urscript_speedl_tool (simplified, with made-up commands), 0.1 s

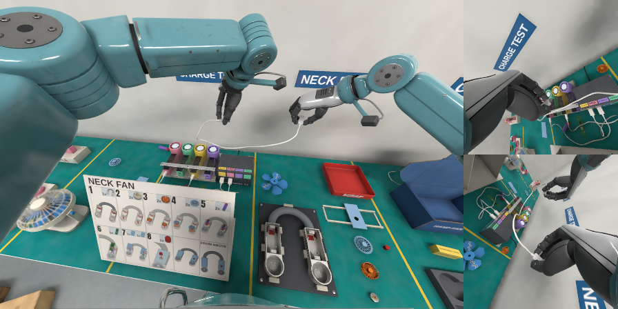R 227 285 430, 4 93 38, -94 -9 34, 12, tips 15 34 124, 21 61 125, 4 60 125. L -23 263 409, -25 96 -16, 29 -8 -95, 7, tips 15 -35 124, 23 -56 125, 4 -57 125. Base. Head 0 46. Camera 607, 0 72 70, 100 0 0

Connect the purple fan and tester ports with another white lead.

right: speedl(in_tool([0.000, 0.000, 0.000, 0.00, 0.00, 0.00]), a=5)
right: rq_move(255)
right: set_thumb([0.000, 0.000, 0.000])
right: set_index([0.000, 0.000, 0.000])
right: set_middle([0.000, 0.000, 0.000])
left: speedl(in_tool([-0.023, -0.002, 0.030, -0.22, 0.25, -0.66]), a=5)
left: rq_move(255)
left: set_thumb([0.000, 0.000, 0.000])
left: set_index([0.000, 0.000, 0.000])
left: set_middle([0.000, 0.000, 0.000])
set_base([0.000, 0.000, 0.00])
set_head([0.00, 0.00])
